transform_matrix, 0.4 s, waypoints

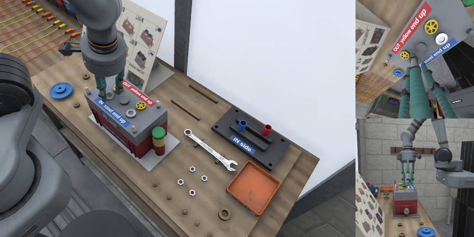R 388 92 1042, 1 24 -97, -14 -96 -24, 39. Base. Camera 155 -365 1560, 46 37 -81, 65 -76 2
matrix: 0.990 -0.139 0.009 0.388 -0.137 -0.961 0.242 0.092 -0.025 -0.240 -0.970 1.042; gripper: 0.039
base: 0.000 0.000 0.000

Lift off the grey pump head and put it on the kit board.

matrix: 0.990 -0.139 0.009 0.387 -0.137 -0.961 0.241 0.096 -0.025 -0.240 -0.970 1.026
